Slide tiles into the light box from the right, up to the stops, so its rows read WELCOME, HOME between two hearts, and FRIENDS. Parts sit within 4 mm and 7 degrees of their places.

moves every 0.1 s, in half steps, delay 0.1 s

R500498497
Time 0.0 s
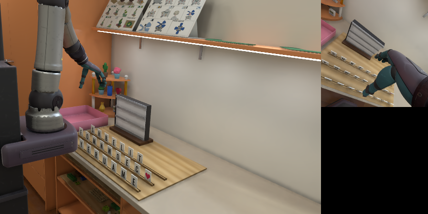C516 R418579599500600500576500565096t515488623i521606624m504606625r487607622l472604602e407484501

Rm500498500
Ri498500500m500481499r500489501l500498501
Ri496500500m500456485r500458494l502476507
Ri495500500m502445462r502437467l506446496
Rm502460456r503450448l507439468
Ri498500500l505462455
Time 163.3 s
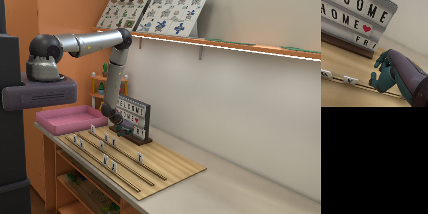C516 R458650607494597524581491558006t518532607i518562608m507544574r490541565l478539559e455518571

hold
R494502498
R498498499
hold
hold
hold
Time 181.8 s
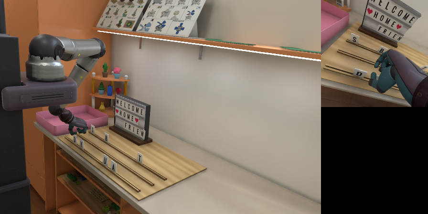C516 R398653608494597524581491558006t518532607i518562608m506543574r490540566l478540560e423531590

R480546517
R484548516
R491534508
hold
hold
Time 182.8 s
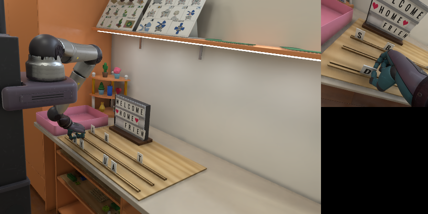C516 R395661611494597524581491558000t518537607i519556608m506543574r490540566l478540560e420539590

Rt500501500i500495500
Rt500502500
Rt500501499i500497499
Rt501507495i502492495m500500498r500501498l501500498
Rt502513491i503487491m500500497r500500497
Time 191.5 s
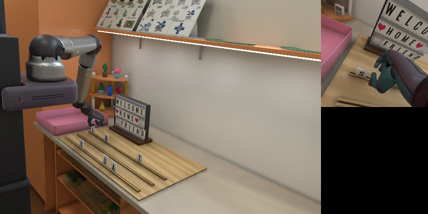C516 R412657651493597524581491558006t517532606i518562608m507544574r490541566l479539559e416530592

R492534506
hold
hold
Rt500505500i501494499
hold
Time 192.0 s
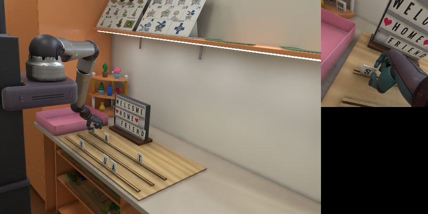C516 R411662652493597525581491558005t517533606i518561608m507544574r490541566l479539559e415535592

Ri500495500
Ri500495500
Ri500495500
Rt500501501i501495500
Rt500502501
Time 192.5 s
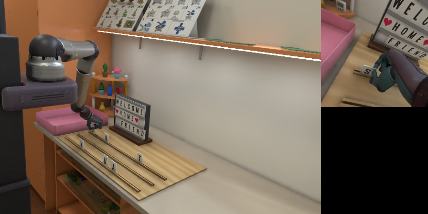C516 R411662652493597525581491558000t517537606i519553608m507544574r490541566l479539559e415534592

Rt500501499i500498499
Rt501507495i501493495m500500497r500500498l500500498
Rt502513491i503487490r500500497
R500494497t502514491i503486490m500500497l501500497
R503470497t502515491i503485490m500500497r500500497
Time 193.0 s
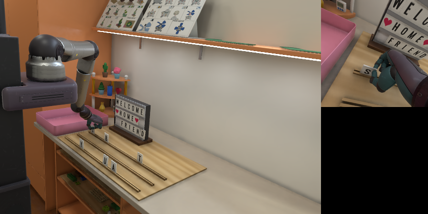C516 R411662652493597525581491558000t518538606i519552608m507544571r490540563l479539557e415534592

R508446494m500500497r500500497l501501498
R534438479m500500497l500500498
R564448462t502516490m500500497r500500497l500500498
R596470445
R612486435m500500497r500501497l500501498
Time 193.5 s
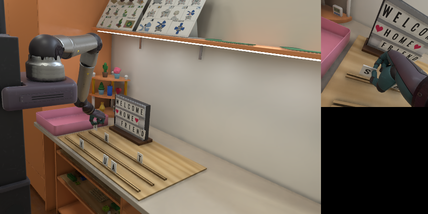C516 R420652648493597525581491558000t518538606i519551608m507544567r490540559l479540554e422523590

R620498429
R620500429m500500497r500501498l500501498
R623502429
R622500430
R623502429m500501499r499501499l500501499
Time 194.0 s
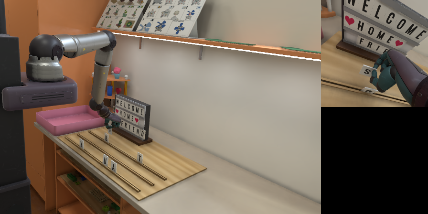C516 R446652633493597525581491558000t518538606i519551608m507544563r490541557l478541552e441520582

R623500429
R623502429
R623500429
R623502432
R625500438
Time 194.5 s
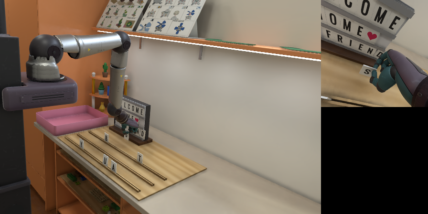C516 R473652619493597525581491558000t518538606i519551608m507545562r490542556l478542551e459520568

R629500465
R626500497
R606498527
R577498539
R542498531
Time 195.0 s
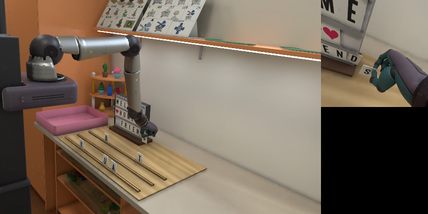C516 R497653618493597525581491558000t518538606i519551608m507545562r490542556l478542551e468524558

hold
R505498504
R500498500501500498500
hold
hold
R493500502501500498500
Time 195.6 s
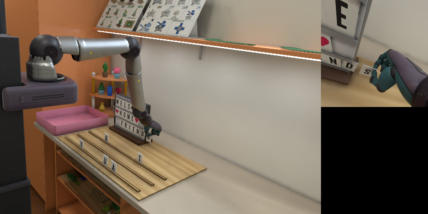C516 R500653621493597525581491558000t518538606i519551608m507545562r490542556l478542551e468525558

R489500507
R481500513
R478500520
R474498525
R473498529
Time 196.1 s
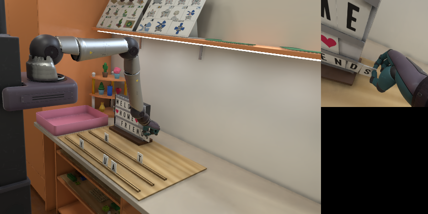C516 R496653624494597525581490558000t518538606i519551608m507545562r490542556l478542551e465525562

R471498531
R470498532
R471498528
R475498523
hold
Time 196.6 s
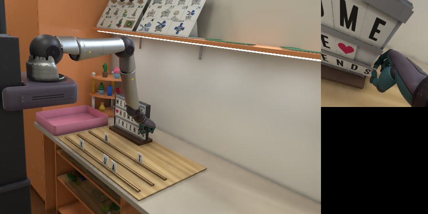C516 R490653631494597525581490558000t518538606i519551608m507545562r490542556l478542551e459525568

R493498505
hold
hold
Rt502512493i502489492r500501500
Rt501504498i501496498
Rt500499500i500501500r500499500
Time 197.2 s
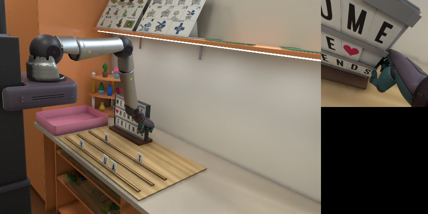C516 R489653632494597525581490558000t518538606i520551608m507545562r490543556l478542551e459525569

Rt500497500i500503500r500499500
Rt500494500i499505500
Rt500491500i499511499m500499505r500500503l500498504
Rt500496500i498511499m500499506r500499504l500499503
Rt500500501i499506500m499500507r500499507l501498506
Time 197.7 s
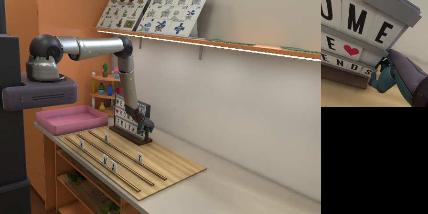C516 R489653632494597525581490558008t518530606i519562607m507544567r490541559l478540554e459525569

R501498496t500502500i499500500m499500506l501500503
R505500491502506501500m500500505r500500504l500500503
R511504483505514504500m500500502r500500502l500500502
R517508477508524506500i500499500m500500502r500500502
R520510473512528508500
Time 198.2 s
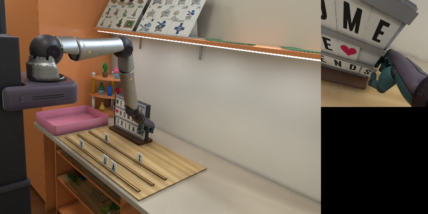C516 R491654630494596528585490552007t518532606i518562608m506544573r490540565l478540558e459526568

R521510478512528508500l501500501
R520512486510526506500
R514512496506520505500l500499501
R505512504505516504500
R489506517
